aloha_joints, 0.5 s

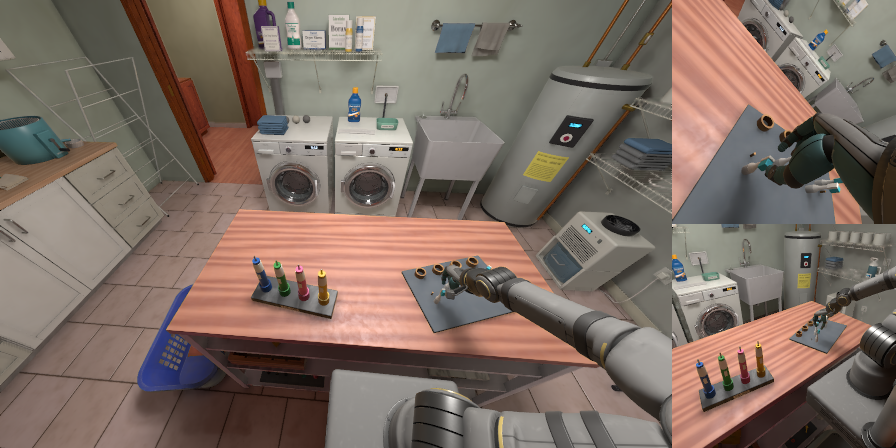R joints 105 41 81 131 -67 19 19, 419 -139 112, 0 0 -100, 100 5 0, 13, tips 13 21 104, 13 58 105, 5 36 62. Torso joints 587. Base. Camera 22 165 725, 73 6 -68, 9 -100 0
[1.829, 0.721, 1.414, 2.294, -1.169, 0.326, 0.339, 0.16, 0.013, 0.021, 0.104, 0.013, 0.058, 0.105, 0.005, 0.036, 0.062, 0.587, 0.000, 0.000, 0.000]

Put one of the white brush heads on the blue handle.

[1.769, 0.691, 1.329, 2.293, -1.212, 0.266, 0.391, 0.16, 0.013, 0.020, 0.104, 0.013, 0.058, 0.105, 0.005, 0.036, 0.062, 0.587, 0.000, 0.000, 0.000]
